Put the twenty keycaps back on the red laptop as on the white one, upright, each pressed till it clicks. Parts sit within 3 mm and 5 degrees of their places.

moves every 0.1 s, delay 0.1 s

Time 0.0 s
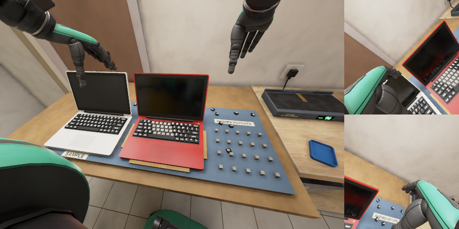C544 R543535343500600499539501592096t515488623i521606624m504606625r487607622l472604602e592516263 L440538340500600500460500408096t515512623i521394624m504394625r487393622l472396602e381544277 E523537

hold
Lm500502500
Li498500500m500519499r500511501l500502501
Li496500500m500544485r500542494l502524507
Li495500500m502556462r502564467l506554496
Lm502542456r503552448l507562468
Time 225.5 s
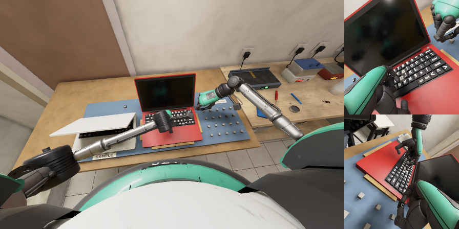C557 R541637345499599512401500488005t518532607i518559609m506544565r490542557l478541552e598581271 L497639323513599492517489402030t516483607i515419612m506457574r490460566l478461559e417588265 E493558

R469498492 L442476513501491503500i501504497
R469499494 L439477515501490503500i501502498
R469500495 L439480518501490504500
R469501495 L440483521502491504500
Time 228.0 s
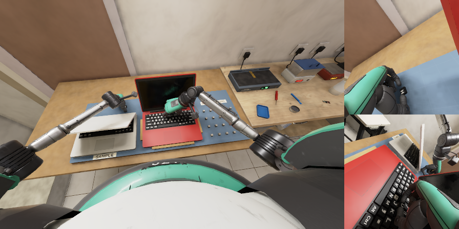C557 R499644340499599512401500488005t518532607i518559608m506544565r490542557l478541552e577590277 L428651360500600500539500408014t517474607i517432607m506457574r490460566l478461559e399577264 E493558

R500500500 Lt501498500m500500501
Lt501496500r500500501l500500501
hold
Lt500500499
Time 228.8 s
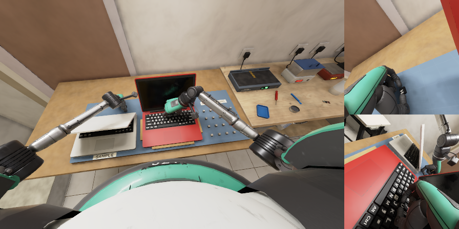C557 R499644340499599512401500488005t518531607i518559609m506544565r490542557l478541552e577590277 L428651360500600500539500408008t517470606i518438608m506456574r490460566l479461559e399577264 E493558

Rt500497500i500503500 Lt500497500i500505500
Rt500493500i499508499m500499504r500500502l500498502 Lt500497500i500505500
R500499500t499489500i499513499m500500506r500500504l500499504 Lt500500499i500502499r500500499l500500499
R502497500500500499500t498488501i498514499m500500506r500499503 Lt501497498i501504497m500500497r500500497l501500497
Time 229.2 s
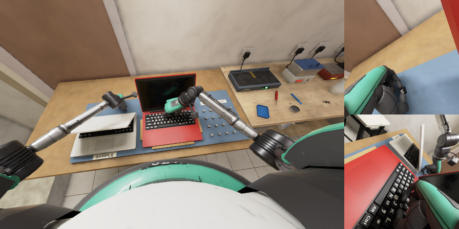C557 R499644340499599512401500488013t518526607i518565608m506544567r490542558l478540553e577590277 L428651360500600500539500408005t517469607i518441609m506457574r490460567l478461560e399577264 E493558

R505496501500500498500t499493500m500500505l500500502
R509495502501500496500i499504500m500500504r500500502l500500502 Lt500495498i501505497m500500497r500500497
R512496503501500495500t500500499r500500502 Lt500496498m500500497r500500497l501500497
R514497503501500494500 Lm500500497
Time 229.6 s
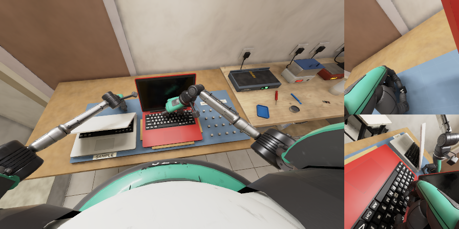C557 R502643341502599513401504488028t516517607i516576607m506544573r490541562l478540557e578589278 L428651360500600500539500408004t518468607i518441608m506457571r490460563l479461557e399577264 E493558

R513498503500500494500r500500502l501500502 Lm500500497r500500497
R510499502500500495500r500500502 Lm500500497r500500497l500500498
R507501502500500497500 L500498500
R503503501500500498500r500499501l500499501 L500494500m500500497r500499498l500499498e497496502
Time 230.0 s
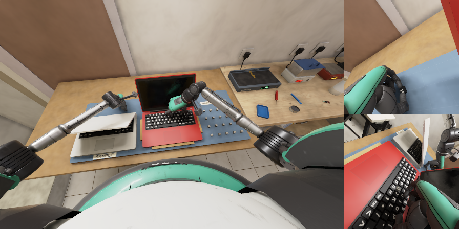C557 R507642342509599513401511488027t516517606i516576608m506544574r490541564l478540559e580588279 L428651360500600500539500408004t518468607i518441608m506456568r490460560l479461554e399577264 E493558

R501506500r500499501 L503486498500503501500e492492500
R500510499 L507477495500509500500
R500513499 L513470488500517500500m500499499r500499499l500499499
R501517499r500500501 L517464481500523500500
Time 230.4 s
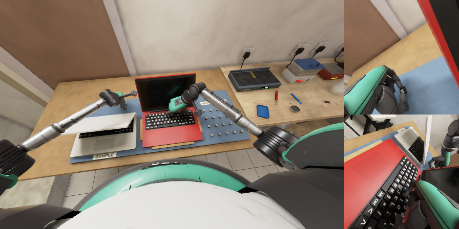C557 R507644342510599514401512488027t516517606i516576606m506544574r490540565l478539560e580588279 L429646359500600500534500406004t518468607i518441608m506456565r490459558l479460553e396574264 E493558

R502518499 L522463474499528500500
Ri499503504 L524466470499530500500
R504507498i499505506 L527472470499531500500
R505493498i498506507 L529476471499531500500
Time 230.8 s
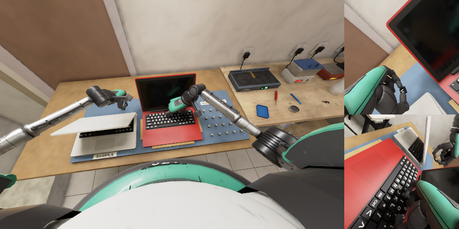C557 R506645343508599514401509488026t516517606i517573603m506544574r490540566l478539560e579588280 L438630349499600501493501400005t518468607i518441608m506456564r490459558l479459552e386566258 E493558

R509483496499502497500i498506507 L534481475498531499500
R515479492500505499500i499504504 L540486480498532499500t499496498r499499500
R526481485499509501500i500499499 L545493487499532499500e506497516
R537486479498512502500i501497497 L549501492500532500500
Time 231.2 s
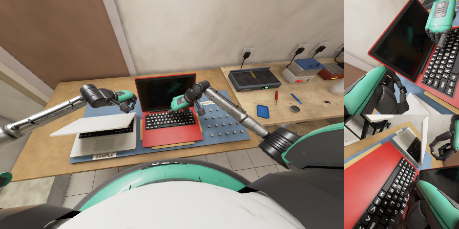C557 R511639340510599513401511492029t516517606i515579611m506544574r490540566l478539560e583587277 L453623338500600500452500413005t518468607i518441608m506456564r490458558l479459552e382560255 E493558

R544491476497515503500 L550510496500531500500
R547498474496516504500e541488460 L550518497499530500500
R548501474496516504500e539484458 L548522498499529500500
R548503474496516504500 L547524498500529499500
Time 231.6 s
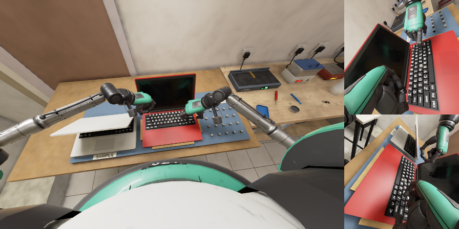C557 R528636330507600507401506513027t516517606i516576608m506544574r490540566l478539560e599583264 L472628336499600500420499441005t517468607i518441608m506456564r490458558l478459552e389563265 E493558

R546503475497515504500 L545524498500528499500
R544503476497514504500 L543525498500526500500
R538503479498513504500 L538522498500523500500
R531502483498511503500 L531517499501519500500
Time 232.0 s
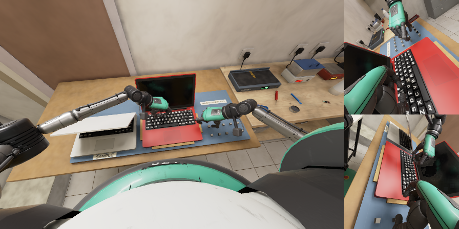C557 R546637320502600502405502533027t516517606i516576608m506544574r490540566l478539560e613573248 L491638335500600500403500475005t517468607i518441608m506456564r490458558l478459552e403570277 E493558

R520502488499507502500 L520511500501513500500
R509501495 L509505500
hold
hold
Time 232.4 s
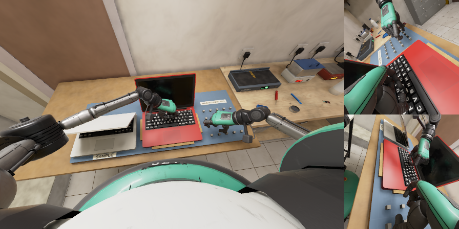C557 R553638316500600501409499541027t516517606i516576608m506544574r490540566l478539560e618564241 L498641335500600500401500490005t517468607i518441608m506456564r490458558l478459552e412572281 E493558

hold
L502504502500497500500
L504508503500495500500
L504510502
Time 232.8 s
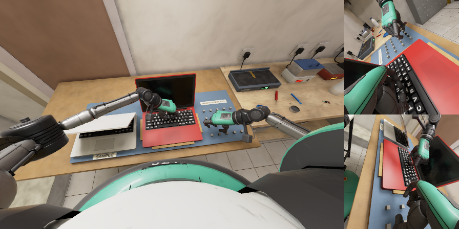C557 R553638316500600501409500540027t516517606i516576608m506544574r490540566l478539560e618564241 L498643335500600500401500487005t517468607i518441608m506456564r490458558l478459552e413573281 E493558

L501507501500498500500
L500504500
hold
hold
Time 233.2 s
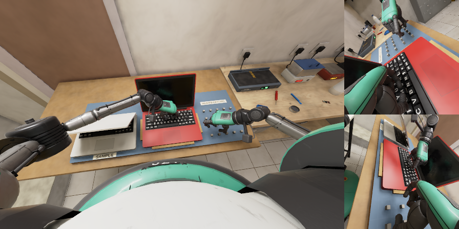C557 R553638316500600501409500540027t516517606i516576608m506544574r490540566l478539560e618564241 L499645336500600500401500484005t517468607i518441608m506456564r490458558l478459552e414574281 E493558

Lt500498499i501503499
L500500500t500500499i500501500
Lt500501500i500499500
Lt500502500i500498500
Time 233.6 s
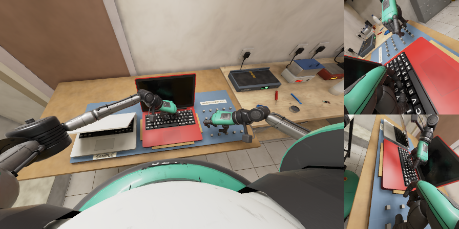C557 R553638316500600501409500540027t516517606i516576608m506544574r490540566l478539560e618565241 L499645336500600500401500484005t517468607i518441608m506456564r490458558l478459552e414574281 E493558

Lt500503500i500497500
Lt500503500i499496500
L499498499499500500500t499508501i498489500m500501504r500501502l500501502
L497496499498500501500t499512500i497482499m500500506r500503503l500501504
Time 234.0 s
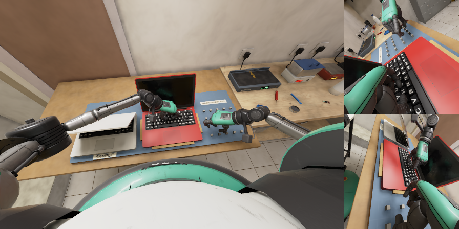C557 R553638316500600501409500540027t516517606i516576608m506544574r490540566l478539560e618565241 L499645336500600500401500484010t517472607i518438608m506456565r490458558l478459552e414574281 E493558

L493495499497500502500t498510500i498485499m500500506r500501506l500501503
L489495498495500504500t499505499i499493500m500500506l501502503
L487497497493500505500i500500501l501501503e498491506
L486498498492499505500i500502500r500500502l501501503
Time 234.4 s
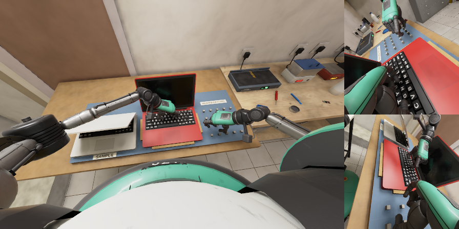C557 R553638316500600501409500540027t516517606i516576608m506544574r490540566l478539560e618565241 L495643335496600495401495485028t516482607i516422607m506456572r490460563l478461556e413573281 E493558

L488499498493499504500m500500501r500500502
L491500498495499503500l500500502
L495502499498500502500r500500501
L498504499
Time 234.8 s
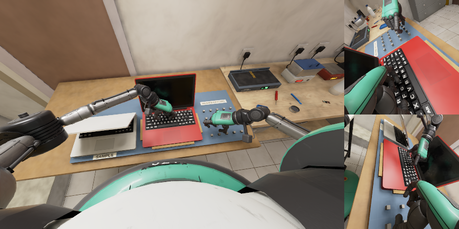C557 R553638316500600501409500540027t516517606i516576608m506544574r490540566l478539560e618565241 L491643334491599486402489484027t516482607i516424607m506456574r490459566l479461559e413570283 E493558

L500507499
L500512500
L500516500
R500500500 L499519499i499498503
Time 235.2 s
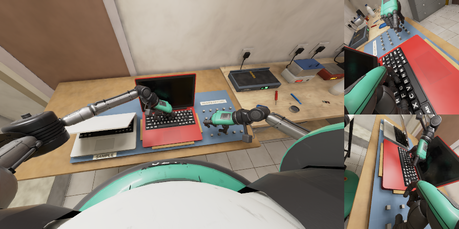C557 R553638316500600501409500540027t516517606i516576608m506544574r490540566l478539560e618565241 L491645334491599487402489485026t516482607i517426604m506456574r490460566l478461559e414571283 E493558

L497517499499500502500i499496505
L496514498i498494507
L496502498i498493507
L496489498i498492508
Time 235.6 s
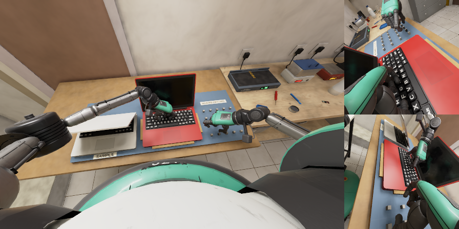C557 R553638316500600501409500540027t516517606i516576608m506544574r490540566l478539560e618565242 L492646335493599487402491485025t516482607i517428604m506456574r490460566l478461559e415572284 E493558

L497482499i498492506
L500481500
L500487499i500502498
Li501504497
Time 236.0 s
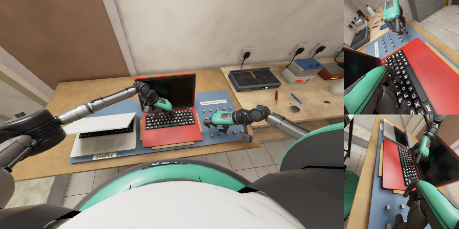C557 R553638316500600500409500540027t516517606i516576608m506544574r490540566l478539560e618564241 L491639334490599486402488485029t516482607i515419611m506456574r490460566l478461559e412570283 E493558

hold
hold
R486500495t500503500i500497500 L491492497500497499500
R471501489501499499500t500505500i500495500 L481482493501493498500
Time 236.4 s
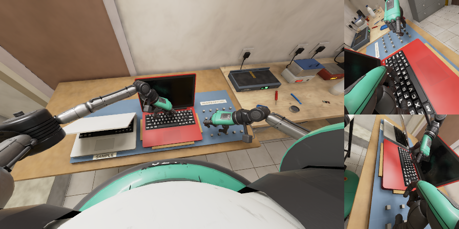C557 R553638316500600501409500540027t516517606i516576608m506544574r490540566l478539560e618564241 L491639334490599486402488485027t516482607i516423608m506456574r490460566l478461560e412569283 E493558

R455501483502497499500e486523498 L470472489502490496500
R446500480503497499500t501503500i501495500e479531496 L465467486502488495500e456482473
R440500479504497499500i501495500e473536495 L462464485502487495500
R440501480504497499500e468537496 L462464485503486495500
